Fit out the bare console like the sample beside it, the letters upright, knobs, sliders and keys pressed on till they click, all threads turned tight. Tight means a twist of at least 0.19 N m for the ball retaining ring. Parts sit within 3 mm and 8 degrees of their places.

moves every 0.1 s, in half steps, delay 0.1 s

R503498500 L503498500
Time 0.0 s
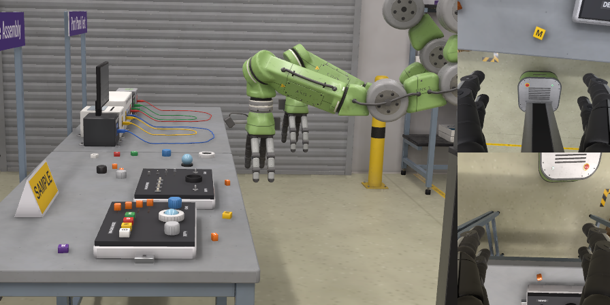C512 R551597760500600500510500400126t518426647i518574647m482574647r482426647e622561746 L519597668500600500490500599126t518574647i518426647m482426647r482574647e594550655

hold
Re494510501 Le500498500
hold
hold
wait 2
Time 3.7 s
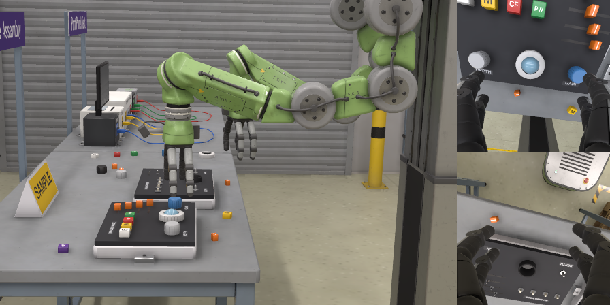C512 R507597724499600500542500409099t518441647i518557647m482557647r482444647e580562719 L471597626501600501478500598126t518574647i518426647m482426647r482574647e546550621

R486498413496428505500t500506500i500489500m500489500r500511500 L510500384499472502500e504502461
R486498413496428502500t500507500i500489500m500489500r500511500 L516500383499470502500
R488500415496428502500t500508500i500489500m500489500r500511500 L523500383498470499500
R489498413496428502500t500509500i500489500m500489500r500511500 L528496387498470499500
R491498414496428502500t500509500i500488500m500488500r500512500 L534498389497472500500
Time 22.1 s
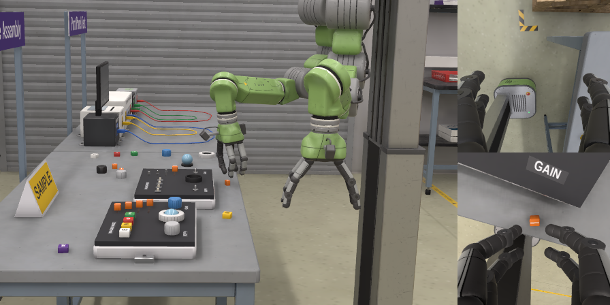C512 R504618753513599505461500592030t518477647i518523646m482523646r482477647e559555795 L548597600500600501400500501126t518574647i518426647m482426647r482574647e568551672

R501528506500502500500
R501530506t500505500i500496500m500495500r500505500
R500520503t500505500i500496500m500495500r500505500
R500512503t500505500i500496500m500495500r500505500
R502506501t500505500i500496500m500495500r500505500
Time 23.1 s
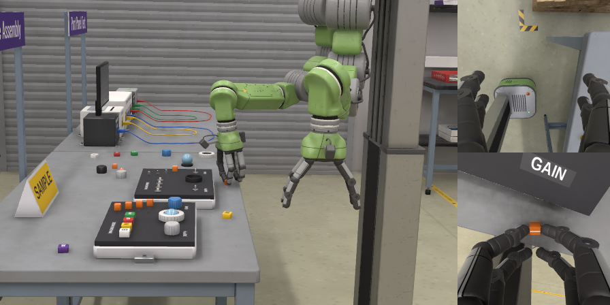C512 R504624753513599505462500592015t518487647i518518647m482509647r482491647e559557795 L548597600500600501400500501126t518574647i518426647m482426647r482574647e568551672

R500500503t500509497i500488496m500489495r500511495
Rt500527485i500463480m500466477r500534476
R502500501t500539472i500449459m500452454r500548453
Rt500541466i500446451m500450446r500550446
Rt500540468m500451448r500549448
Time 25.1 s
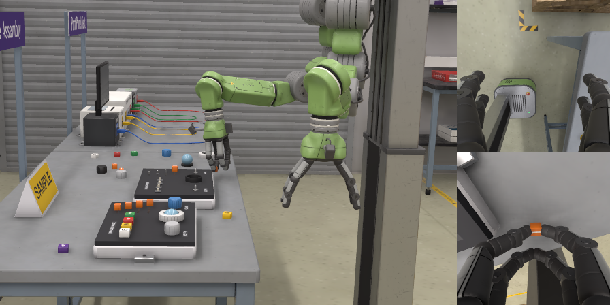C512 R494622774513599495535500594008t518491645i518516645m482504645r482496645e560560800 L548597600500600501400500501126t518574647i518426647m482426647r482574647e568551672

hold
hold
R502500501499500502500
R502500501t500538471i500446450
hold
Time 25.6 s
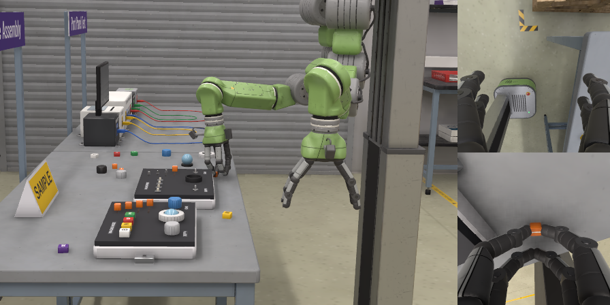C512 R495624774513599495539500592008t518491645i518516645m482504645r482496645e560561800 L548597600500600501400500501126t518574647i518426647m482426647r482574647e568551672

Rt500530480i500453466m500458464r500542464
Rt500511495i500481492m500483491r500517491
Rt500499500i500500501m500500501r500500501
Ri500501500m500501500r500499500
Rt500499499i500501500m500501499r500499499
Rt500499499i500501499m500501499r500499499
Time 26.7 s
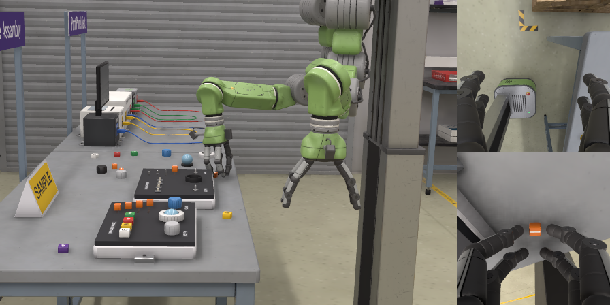C512 R495624774512599495539500592034t518477646i518527646m482520646r482480646e560561800 L548597600500600501400500501126t518574647i518426647m482426647r482574647e568551672

Ri500496500r500498500
hold
R500498503
R500494503
R502484501
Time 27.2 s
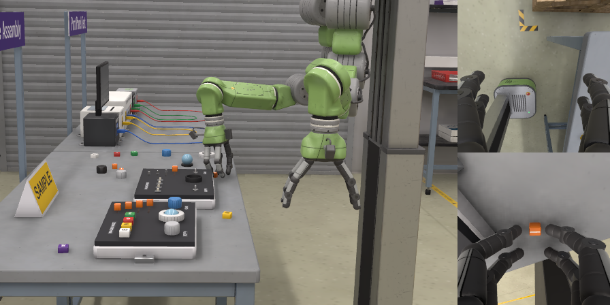C512 R494624774512599495539500592030t518477646i518523646m482523647r482477646e560561800 L548597600500600501400500501126t518574647i518426647m482426647r482574647e568551672

R503474502500504500500
R503468502500520500500
R503466502500538500500
R500462503500554500500
R499456502500566500500
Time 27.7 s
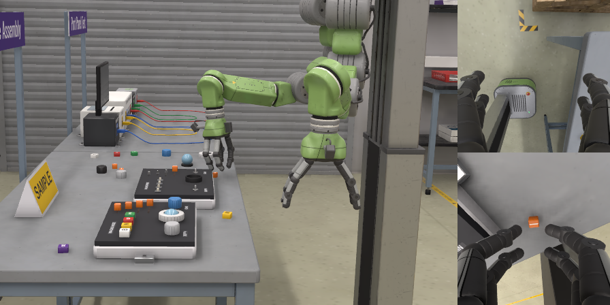C512 R495617774511599492555500583030t518477646i518523646m482523647r482477646e562559801 L548597600500600501400500501126t518574647i518426647m482426647r482574647e568551672

R497452500498572499500
R494454498498572499500
R485466497500572500500
R480484493501572498500e490504497
R480510493498572499500e496514499 Le500498500
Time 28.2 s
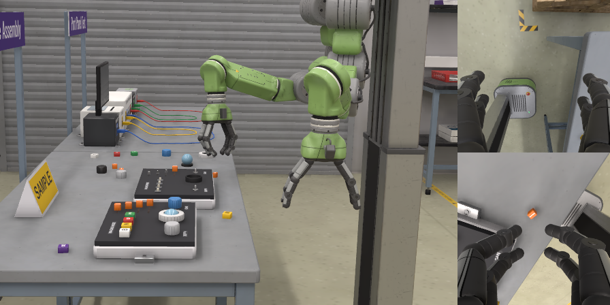C512 R492607773504599487594501534030t518477646i518523646m482523647r482477646e561560801 L548597600500600501400500501126t518574647i518426647m482426647r482574647e568551672

R488532496498572499500
R494540501500566500500
R499534502500558500500
R502530501499548502500
R503522500499536502500
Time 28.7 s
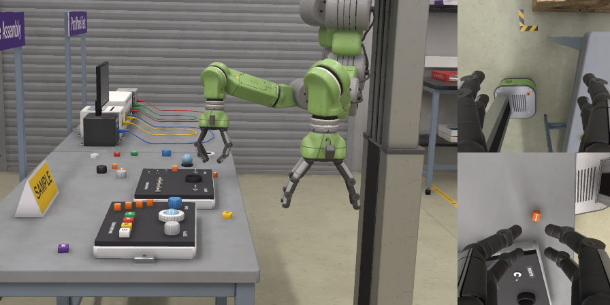C512 R489614772497599487597500477030t518477646i518523646m482523647r482477646e564566802 L548597600500600501400500501126t518574647i518426647m482426647r482574647e568550672

R504516501500524500500
R502510501500516500500
hold
hold
hold
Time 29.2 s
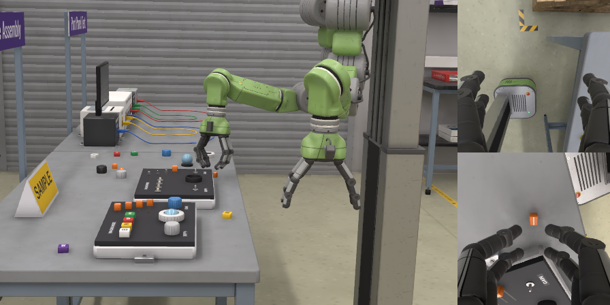C512 R489618771495599487592500461030t518477646i518523646m482523647r482477646e565568802 L548597600500600501400500501126t518574647i518426647m482426647r482574647e568550672

hold
hold
R502500504
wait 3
R505514504t500504500i500496500m500495500r500504500
R508526503500498500500
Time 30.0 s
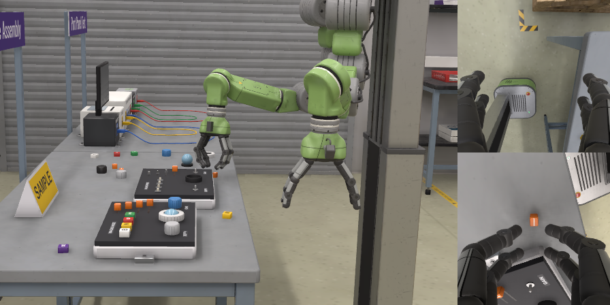C512 R489619772495599487592500461028t518478646i518522646m482522647r482478646e565568802 L548597600500600501400500501126t518574647i518426647m482426647r482574647e568550672

R505530504t500505500m500495500r500504500
R503522502499498502500t500504500i500496500m500495500r500505500
R503514502t500504500m500495500
R500506503t500504500i500496501m500495500r500505500
Rt500504500i500496500m500495500r500505500
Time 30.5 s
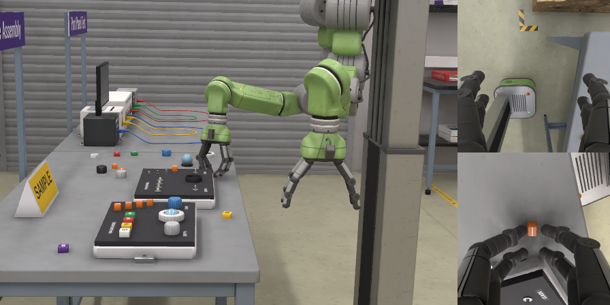C512 R490624772495599487593500463015t518485646i518517646m482514647r482485646e566569802 L548597600500600501400500501126t518574647i518426647m482426647r482574647e568550672

Rt500504500i500496500m500495500r500505500
Rt500504500i500495500m500495500r500505500
Rt500499500i500500501m500494500r500505500
Rt500499500i500500499m500494500r500505500
Ri500500499r500505500
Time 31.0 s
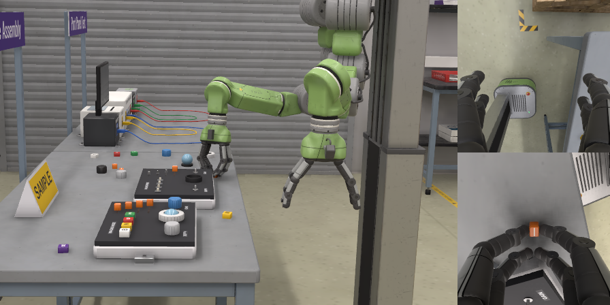C512 R489624772495599487593500463012t518487647i518515647m482506647r482492647e566569802 L548597600500600501400500501126t518574647i518426647m482426647r482574647e568550672

Rt500510496i500485494m500488493r500512494
R502500501t500527486i500462478m500465475r500534476
Rt500539472i500448456m500452452r500548453
Rt500542466i500447449m500450445r500550447
Rm500450446
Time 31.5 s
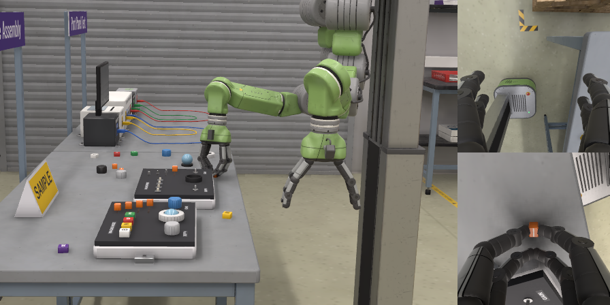C512 R489624772495599487593500463005t518490646i518511645m482504645r482495645e566569802 L548597600500600501400500501126t518574647i518426647m482426647r482574647e568550672

R503496502t500540467r500549449
R503492502t500539469i500446449
R502480501500506500500
R498466499500516500500
R486446492500532500500
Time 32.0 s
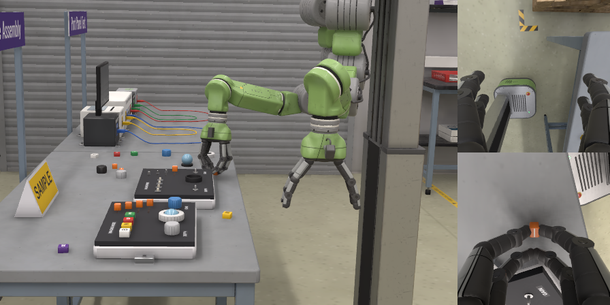C512 R489620772494599487591500458005t518491645i518512646m482504645r482495645e566569802 L548597600500600501400500501126t518574647i518426647m482426647r482574647e568550672

R471432482500546500500
R444434465500560500500
R419446449500568500500
R400466440500574500500
R399484439500572500500
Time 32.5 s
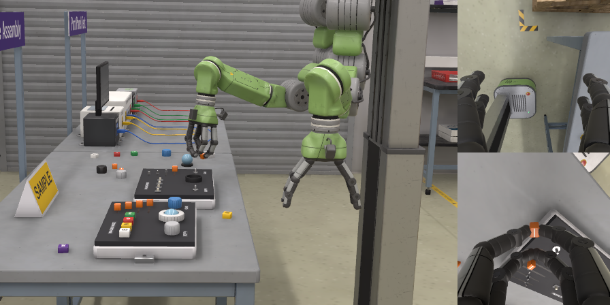C512 R473607761488599493557500418005t518491645i518512646m482504645r482495645e549564795 L548597600500600501400500501126t518574647i518426647m482426647r482574647e568550672

R406496442500568500500
R419500449499560502500
R436506459499548502500
R452510470499536502500
R471512482498526503500
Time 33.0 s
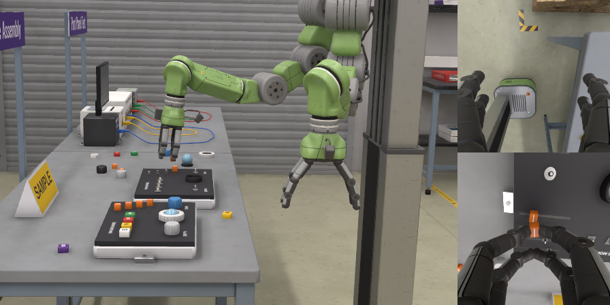C512 R453607749487599500511501401005t518491645i518512646m482504645r482495645e529558783 L548598600500600501400500501126t518574647i518426647m482426647r482574647e568550673

R484514491498516503500
R496510499
R499502502499502502500
hold
R503500502500500500500
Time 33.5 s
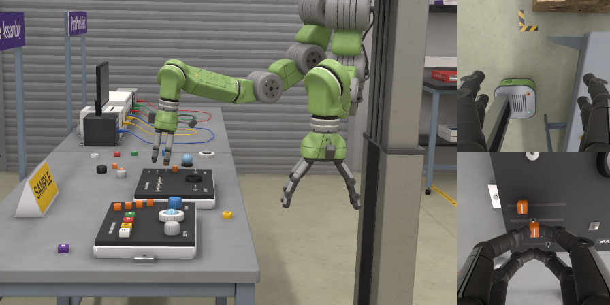C512 R450609747486599500503500400005t518491645i518512646m482504645r482495645e528558782 L548597600500600501400500501126t518574647i518426647m482426647r482574647e568550673

hold
R502508504500502500500
R503518507500504500500
R503520507500504500500
R502518504
R503516502
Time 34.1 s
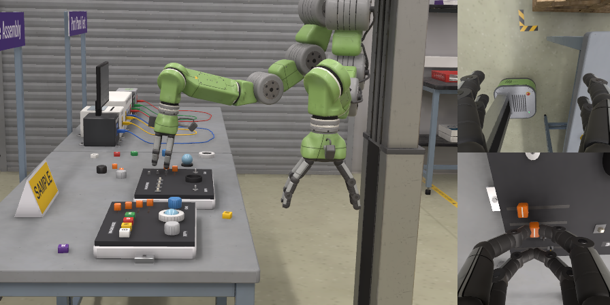C512 R451613748486599500501501400005t518491645i518512646m482504645r482495645e528559782 L548597600500600501400500501126t518574647i518426647m482426647r482574647e568550673

R503516502t500539470i500446447
R503518502
R502524504
R502528504t500539470i500446449
R502530504t500540469i500447451
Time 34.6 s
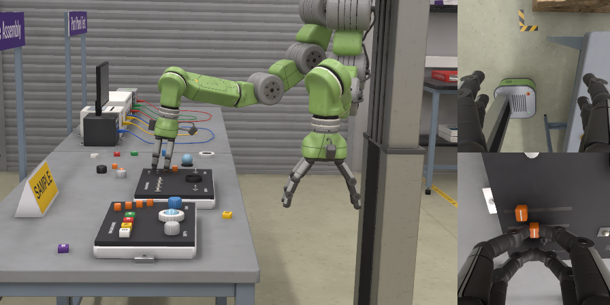C512 R450615748485599500501500400005t518491645i518512645m482504645r482495645e528559782 L549597600499600501400499501126t518574647i518426647m482426647r482574647e568550673

R502524504
R502512504
R502502504
R503492502
R503492502
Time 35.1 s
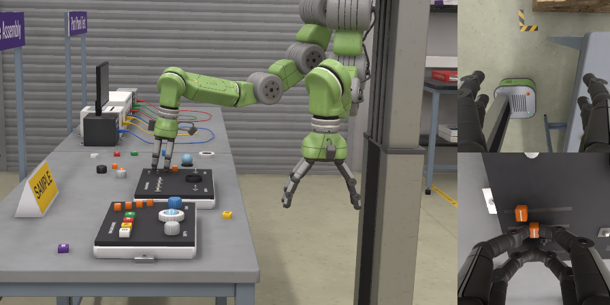C512 R450615748487599500501500400005t518490645i518512645m482504645r482495645e528559782 L548598600500600501400500501126t518574647i518426647m482426647r482574647e568550672

hold
hold
hold
R502496504t500532479i500454466m500457463r500542465
Rt500512494i500481492m500482491r500517491
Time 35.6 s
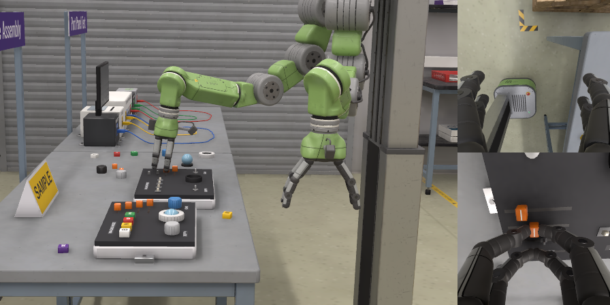C512 R450614748486599500501500400006t518490645i518512646m482504645r482495645e528559782 L548597600500600501400500501126t518574647i518426647m482426647r482574647e568550673

Rt500499500i500499500m500500501r500500501
Rt500499500i500500499m500501500r500499500
R503496502t500499499i500501499m500501499r500499499
R503492502t500498499i500501499m500501498
R503482502t500494500i500504500m500506500r500494500
R501474508t500487502i500511500m500516501r500485501
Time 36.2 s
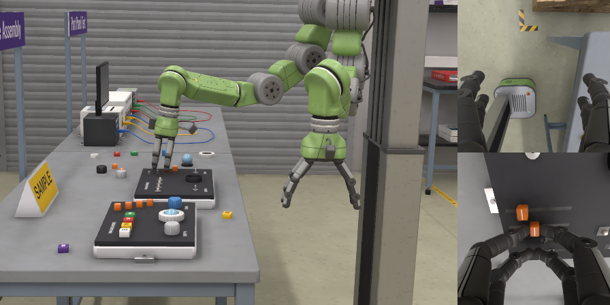C512 R451613748486599500501500400013t518487645i518516646m482507645r482492645e528559782 L548597600500600501400500501126t518574647i518426647m482426647r482574647e568550673

R499474536t500483502i500516500m500521501r500480501
R497480569t500486501i500514500m500519500r500482501
R494488600500498500500t500493500i500507500m500512500
R492492623500496500500r500494500
R493496633
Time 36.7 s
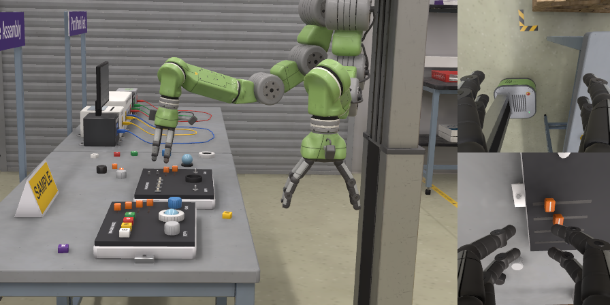C512 R449608763486599500502500400047t518468646i518532646m482530646r482470647e530560791 L548597600500600501400500501126t518574647i518426647m482426647r482574647e568550673

R491498635500498500500
R491498632500498500500
R491498632501496498500
R491498632
R491500632502498501500e490488545
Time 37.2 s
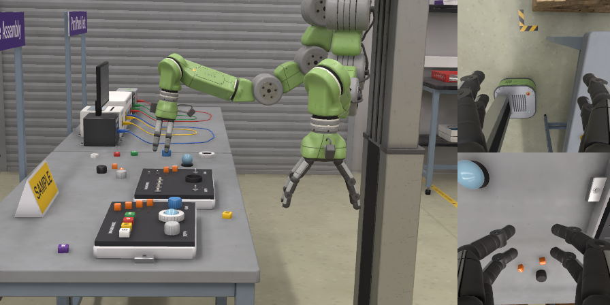C512 R447608797486599499505499400047t518468646i518532646m482532646r482468646e530561803 L548597600500600501400500501126t518574647i518426647m482426647r482574647e568550672

R493500633502498501500e490486547
R493498633502498501500e485484548
R494502631502498501500
R491504629502498501500
R492512617501498498500
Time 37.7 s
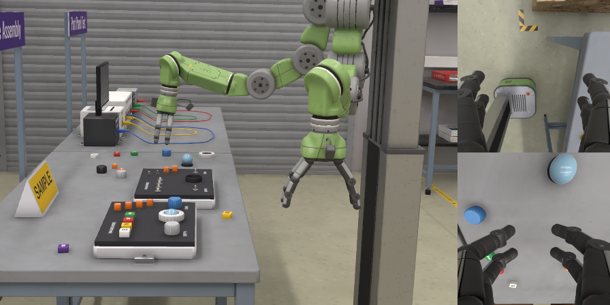C512 R444608831486599499507500400047t518468646i518532646m482532647r482468646e527557816 L548597600500600501400500501126t518574647i518426647m482426647r482574647e568550672

R494518600501498498500
R496526576502498501500
R500530554
R501528530
R501522513
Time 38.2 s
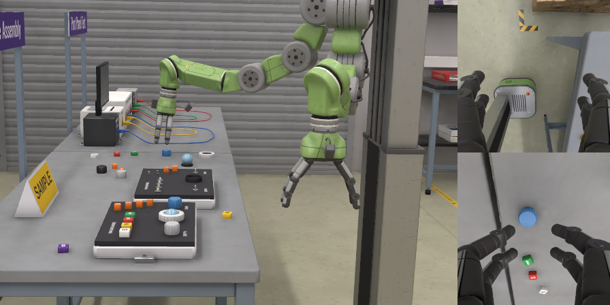C512 R442614852486599498509500400047t518468646i518532646m482532647r482468646e523554825 L548597600500600501400500501126t518574647i518426647m482426647r482574647e568550673

R502512504
hold
hold
R503498500500498500500
hold
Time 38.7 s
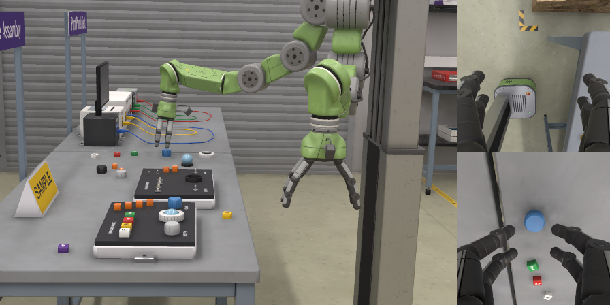C512 R442617853486599499509500400047t518468646i518532646m482532647r482468646e523555825 L548597600500600501400500501126t518574647i518426647m482426647r482574647e568550673

R502498501500500500500
R502502501t500502500i500498500m500497500r500503500
R501514498t500505500i500496500m500495500r500505500
R501528498i500496500
R501532498t500505500i500496500m500495500r500505500
R501526498t500505500i500496500m500495500r500505500
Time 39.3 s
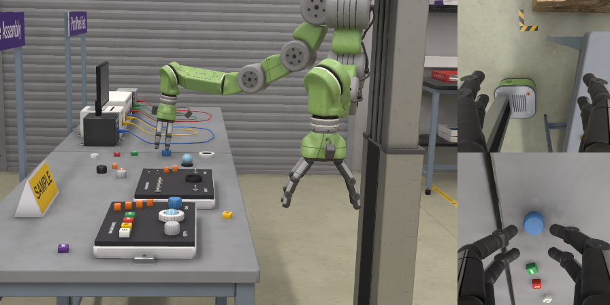C512 R442621853486599499509500400039t518473646i518528646m482527646r482472646e522555825 L548597600500600501400500501126t518574647i518426647m482426647r482574647e568550673

R503514500t500504500i500496500m500495500r500505500
R502504501t500504500i500496500m500495500r500505500
Rt500504500i500496500m500495500r500505500
R502500501t500504500i500496500m500495500r500505500
Rt500499500i500501500m500495500r500505500
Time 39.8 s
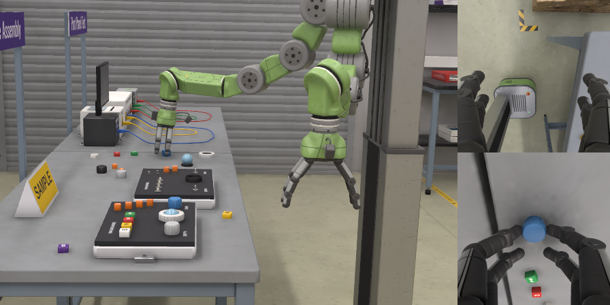C512 R442623853486599499509500400029t518479647i518524646m482520646r482480646e522556825 L548597600500600501400500501126t518574647i518426647m482426647r482574647e568550673

Rm500495500r500505500
Rm500495500r500505500
Rm500495500r500505500
Rm500495500r500505500
Rm500495500r500505500
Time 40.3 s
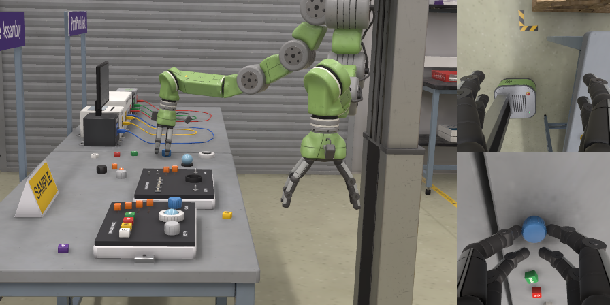C512 R442624853486599499509500400031t518477647i518525646m482513647r482487647e522556825 L548597600500600501400500501126t518574647i518426647m482426647r482574647e568550673

Rm500495500r500505500
Rm500495500r500505500
Rm500495500r500505500
Rt500510497i500487496m500488494r500512494
Rt500528487i500462481m500465475r500535475
